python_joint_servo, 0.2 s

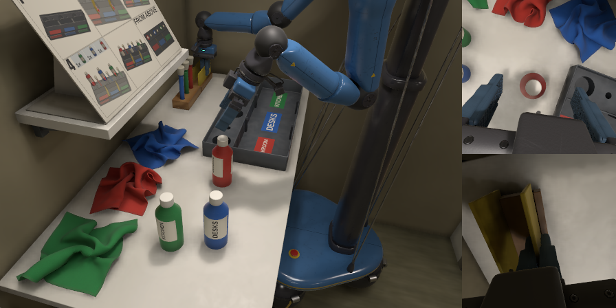R joints 7 31 54 0 -85 83, 610 -281 54, 0 0 -100, -100 1 0, 8. L joints 30 -18 144 10 -100 -17, 358 336 234, 46 8 -88, 17 -99 0, 94. Torso joints 767. Base. Camera 164 1080 704, 18 -77 -62, -97 -25 3
right.servo_j([0.124, 0.548, 0.941, 0.001, -1.487, 1.455])
right.gripper.move(0.008)
left.servo_j([0.529, -0.309, 2.511, 0.166, -1.740, -0.292])
left.gripper.move(0.094)
torso.move(0.767)
base.move(0.000, 0.000, 0.000)

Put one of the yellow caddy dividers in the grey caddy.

right.servo_j([0.123, 0.538, 0.998, 0.001, -1.535, 1.456])
right.gripper.move(0.000)
